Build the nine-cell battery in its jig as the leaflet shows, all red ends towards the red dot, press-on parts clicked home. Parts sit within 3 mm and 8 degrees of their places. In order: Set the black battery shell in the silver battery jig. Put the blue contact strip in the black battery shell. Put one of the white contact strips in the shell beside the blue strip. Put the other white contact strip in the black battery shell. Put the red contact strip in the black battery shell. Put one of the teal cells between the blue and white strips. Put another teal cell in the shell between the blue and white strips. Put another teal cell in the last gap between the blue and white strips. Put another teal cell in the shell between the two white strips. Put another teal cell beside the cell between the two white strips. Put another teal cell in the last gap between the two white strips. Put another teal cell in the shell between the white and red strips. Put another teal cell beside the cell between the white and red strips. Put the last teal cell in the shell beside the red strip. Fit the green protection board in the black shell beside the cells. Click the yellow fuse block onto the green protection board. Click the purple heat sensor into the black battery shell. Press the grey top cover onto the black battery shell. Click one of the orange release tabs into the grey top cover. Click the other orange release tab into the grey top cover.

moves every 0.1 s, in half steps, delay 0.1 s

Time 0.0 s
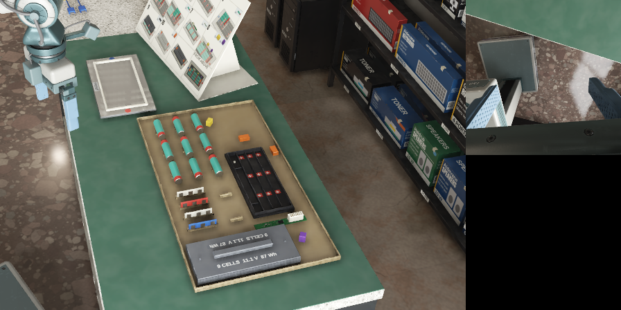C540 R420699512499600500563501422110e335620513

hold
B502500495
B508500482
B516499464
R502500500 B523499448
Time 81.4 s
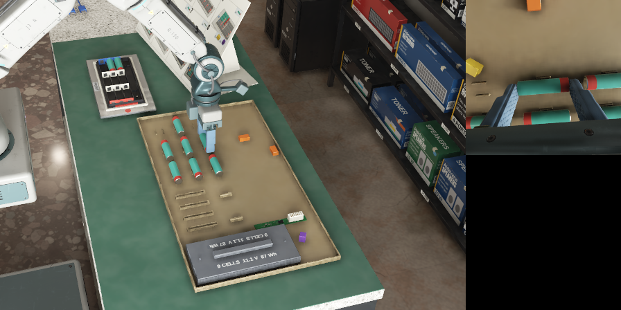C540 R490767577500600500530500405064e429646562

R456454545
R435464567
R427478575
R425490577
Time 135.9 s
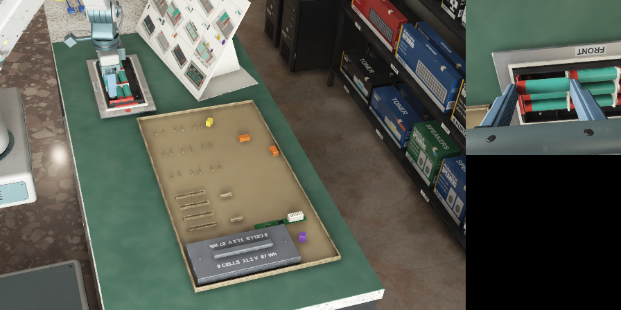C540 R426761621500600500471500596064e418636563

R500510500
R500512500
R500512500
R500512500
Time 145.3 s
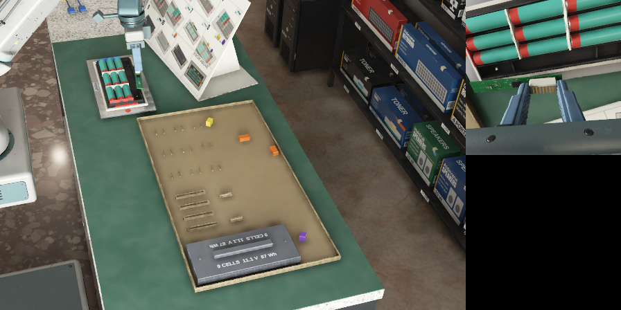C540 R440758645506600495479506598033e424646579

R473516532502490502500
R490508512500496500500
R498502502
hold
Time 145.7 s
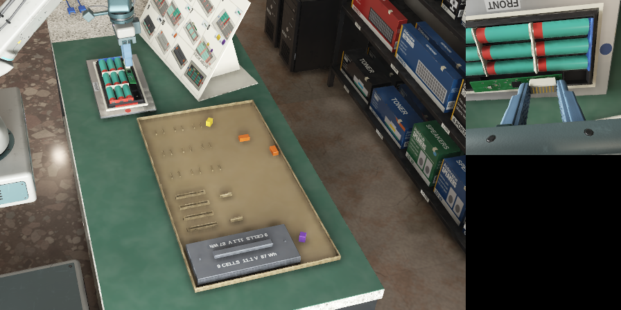C540 R434761653506600496470506595033e424649585

hold
R502500500500498500500
R502500502
R502504502500498500500
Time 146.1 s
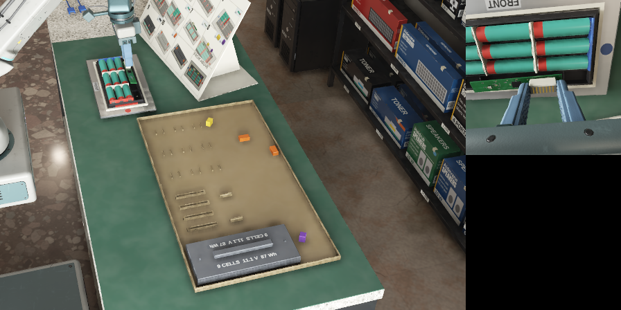C540 R434761653506600496470506595033e424649585

R500508500
R500512500
R500512500
R504508501
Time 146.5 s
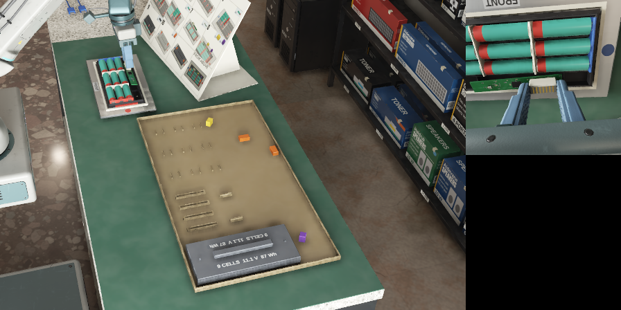C540 R434763653506600496469506595033e424650586

R504504501
R502504500502500491500
R498504498505498485500
R496504501506498480500
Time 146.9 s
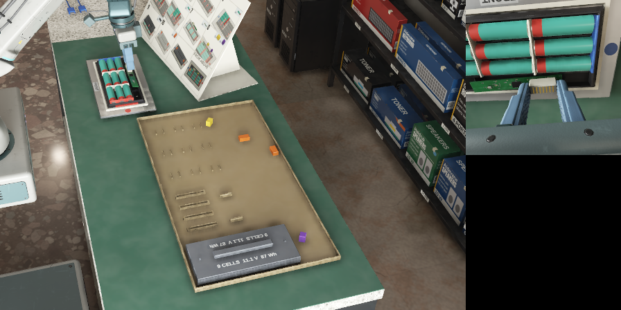C540 R435765653511599497469506595033e422649588

R496506499504500481500
R496504503503500485500
R497502505504500491500
R498504502506500499500
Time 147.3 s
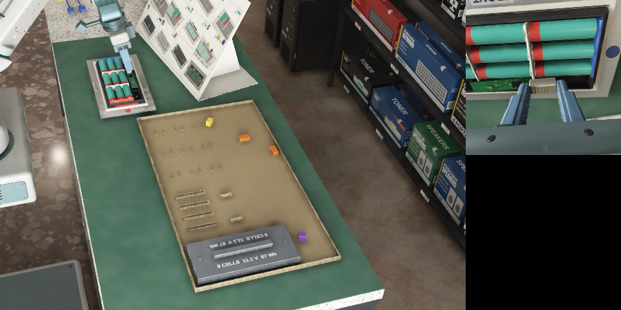C540 R434766653522598501469506595033e417646591

R498504500509500502500
R500506498509500502500
R500504498
R500502498502500502500
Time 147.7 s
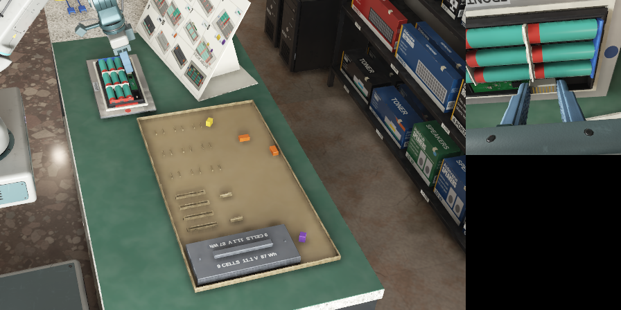C540 R434767653521598506470501595033e417646589

hold
hold
hold
R500500500500500500513
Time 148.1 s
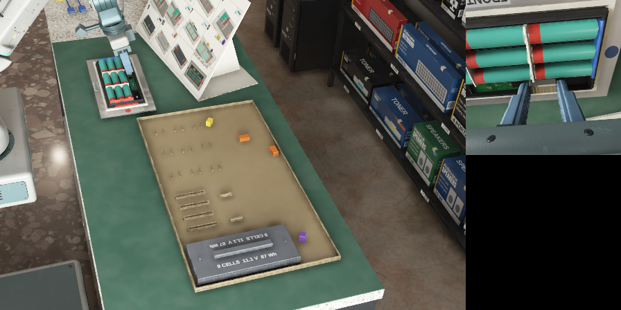C540 R434767653520598506470500595033e417646589

hold
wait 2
R502498498
R507482493500502500500
R515464485500506502500
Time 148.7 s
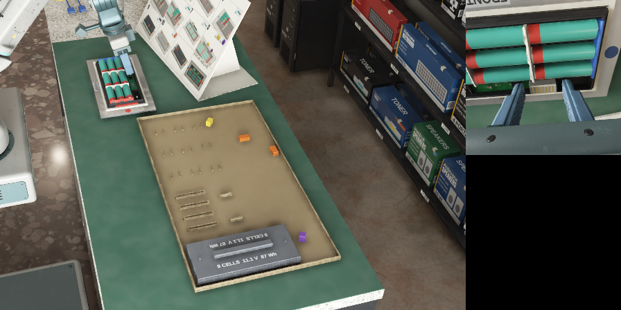C540 R434767653520598506470500595046e417645589

R541464460501514506500
R569478436501522508500
R585490423502528510500
R585496423502528510500
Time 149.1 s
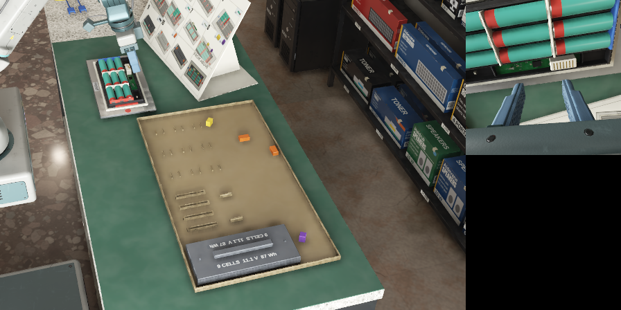C540 R442761645518598505479499598046e419642580

R583498421502528510500
R585500421502530510500
R585500421502530510500e535518438
R585500421500528510500e533522441
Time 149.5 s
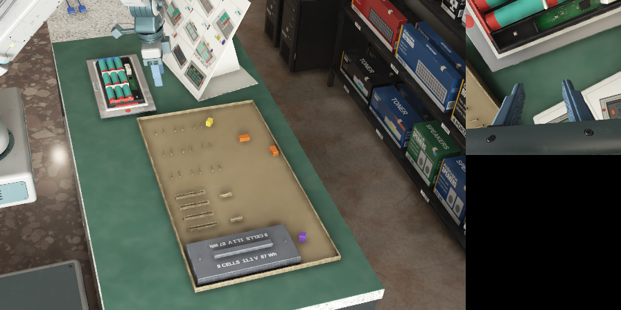C540 R460760629511599503500496600046e426643567

R583502421500528508500e531524447
R583502421500528508500e530524454
R583504421498528509500e531528459
R579510426498528509500
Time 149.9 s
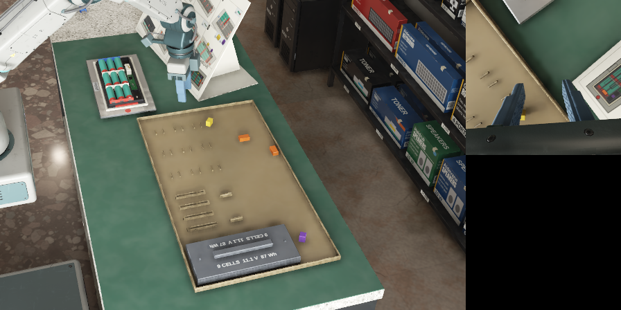C540 R478760612505600502521497598046e433648555

R562516441499522506500
R542518462499514504500
R521512480
hold
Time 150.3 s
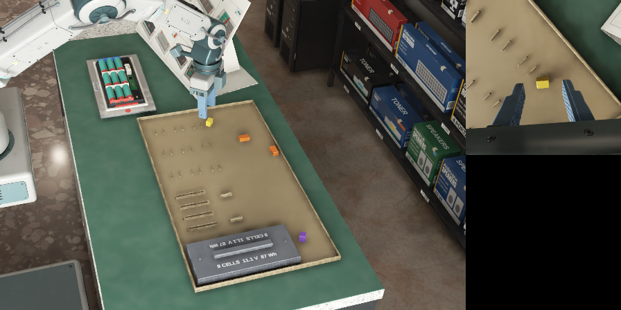C540 R492763599499600500537500593046e439656549

R500500500500502498500
hold
R500500500500500500500
hold
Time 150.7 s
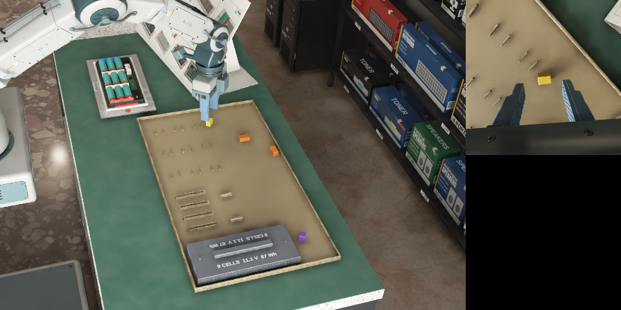C540 R492764599500600500538500592046e439655549

hold
R500510502500494500484
R501522504500488500500
R503528504500488500500
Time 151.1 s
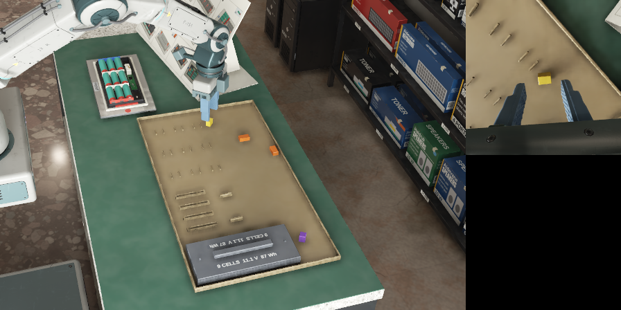C540 R492765599500600500535500594030e440657549

R502524500
R500518500500498500500
R500510500
R500504500
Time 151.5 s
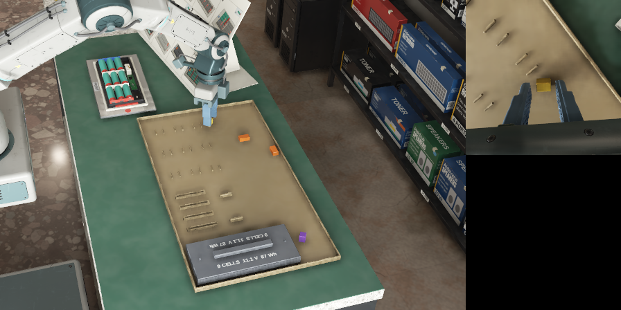C540 R492770599500600500531500595030e441659550

R500502500
hold
hold
R500500500500500500470
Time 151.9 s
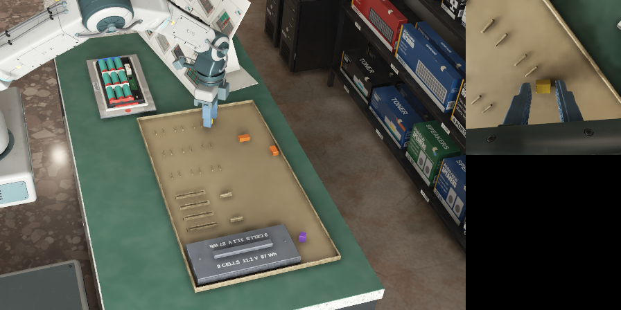C540 R492770599500600500531500595030e442659550

hold
hold
hold
R500496500
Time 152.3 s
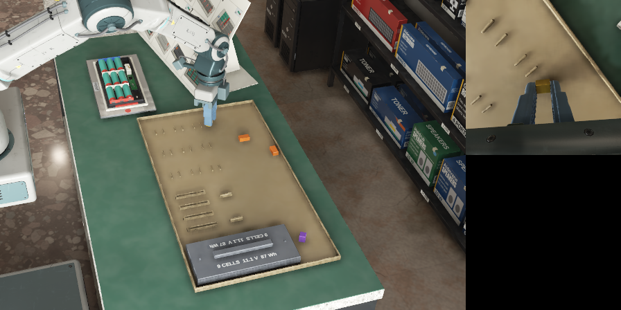C540 R492770599500600500531500595017e442659550

R498478500
R493460503500508500500
R473454517500534500500
R453460533500562500500
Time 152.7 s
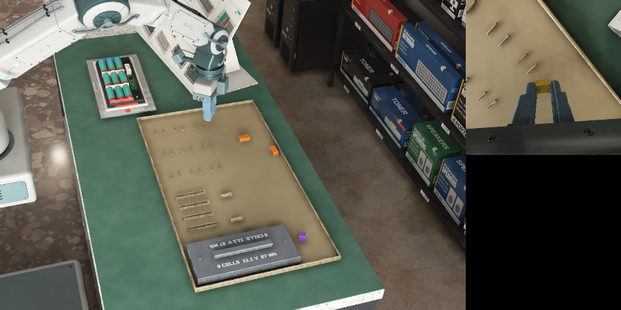C540 R491765600500600500536500593017e440657549

R441472542500576500500
R439484542500580502500
R438492540500582502500
R441494542500582502500
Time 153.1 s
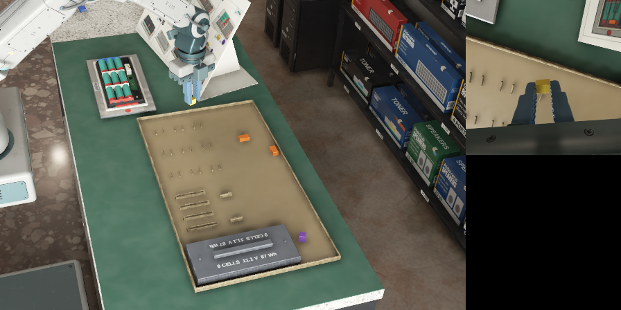C540 R479759608500600500580500560017e432647558

R439496542500582500500
R438498540500582502500
R441500542500580502500
R441500542500580500500
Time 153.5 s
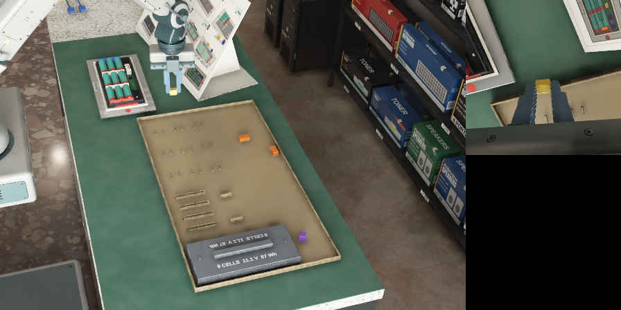C540 R466759617500600500600500504017e423641568

R439500542500582500500
R439500542500582502500
R438504540500580502500
R440504540500580500500
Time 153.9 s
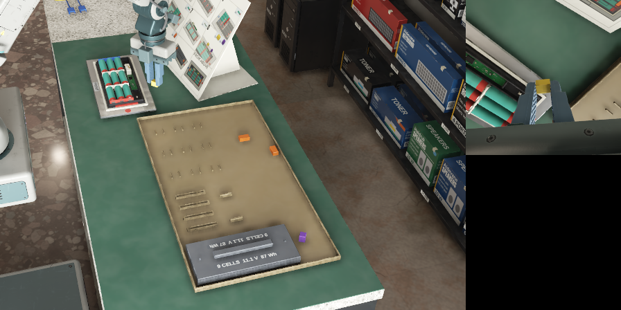C540 R454759626500600500585500447017e414638578

R441506542502580500500
R442508540502578502500
R455514531500562502500
R469514520500542500500
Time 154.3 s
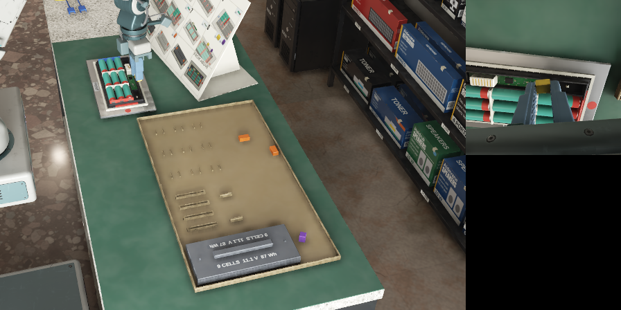C540 R441761635500600500538500408017e404636590

R483512509500520500500
hold
R500500500
R500500500500500500500
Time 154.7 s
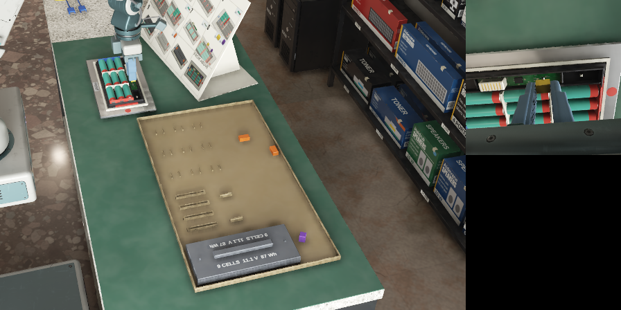C540 R439762636500600500530500405017e403637592

R500500500
hold
R500502500500502500500
R500508500
R500510500
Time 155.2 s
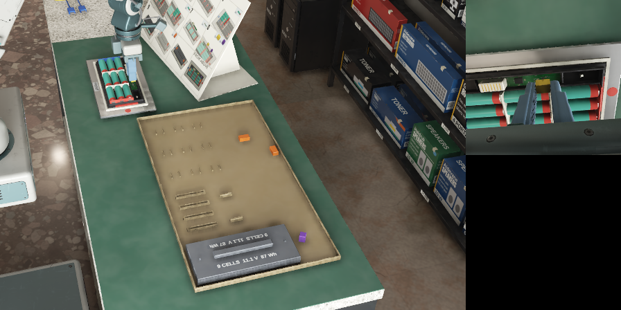C540 R439763636500600500529500404017e403637592

R500512500
R500512500
R500512500
R500510500
